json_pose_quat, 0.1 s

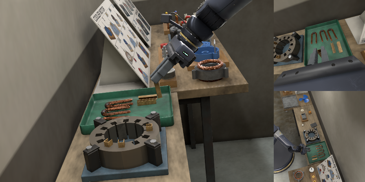R 645 -77 109, 60 44 -67, 59 -80 1, 14. Camera 134 687 446, 56 -74 -37, -82 -56 -14
{"arm": {"position": [0.645, -0.077, 0.109], "rotation": [0.124, -0.867, -0.287, -0.387], "gripper": 0.014}}

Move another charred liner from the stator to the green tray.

{"arm": {"position": [0.663, -0.093, 0.079], "rotation": [0.104, -0.884, -0.260, -0.374], "gripper": 0.011}}
